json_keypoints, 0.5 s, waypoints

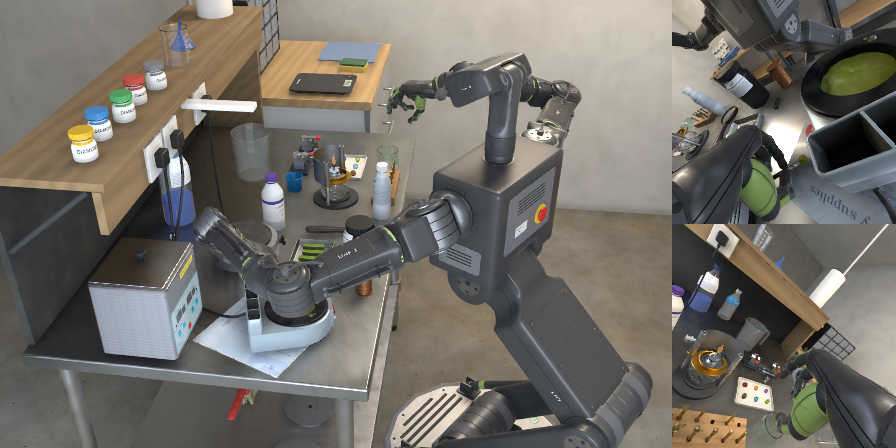R 470 -247 1027, 40 10 -91, 89 20 41, 23, tips 4 19 123, 21 80 126, 5 33 83, -13 81 122, -21 38 54. L 404 371 812, 0 -1 -100, 48 88 0, 0, tips 18 -36 106, 19 -52 108, 7 -45 62, -10 -43 56, -22 -42 51. Base. Camera -691 1322 1873, 57 -63 -52, -75 -66 -2
{"right": {"points": [421.9, -259.1, 1136.8, 450.9, -251.7, 1018.6, 488.8, -243.3, 1036.2], "thumb": [4.0, 19.2, 123.0], "index": [21.0, 80.2, 125.7], "middle": [5.2, 33.4, 82.9], "ring": [-12.7, 81.1, 121.6], "little": [-21.0, 37.6, 54.4]}, "left": {"points": [403.7, 371.7, 932.1, 408.8, 379.8, 812.1, 399.1, 362.3, 812.2], "thumb": [17.9, -36.1, 106.5], "index": [19.1, -51.8, 107.7], "middle": [6.6, -45.3, 62.4], "ring": [-9.9, -43.0, 56.1], "little": [-21.7, -41.6, 51.3]}, "base": [0.0, 0.0, 0.000]}

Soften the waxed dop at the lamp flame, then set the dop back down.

{"right": {"points": [421.7, -259.1, 1136.8, 450.8, -251.7, 1018.6, 488.8, -243.2, 1036.2], "thumb": [3.9, 19.3, 123.0], "middle": [5.2, 33.3, 82.8], "ring": [-12.4, 81.3, 121.7], "little": [-21.1, 38.2, 54.5]}, "left": {"points": [404.1, 371.5, 922.6, 409.2, 379.6, 802.6, 399.5, 362.1, 802.7], "thumb": [17.8, -39.6, 104.5], "index": [20.1, -46.1, 103.8], "middle": [6.6, -45.3, 62.3], "ring": [-10.0, -43.3, 56.0], "little": [-21.1, -40.7, 52.0]}, "base": [0.1, -0.1, 0.000]}
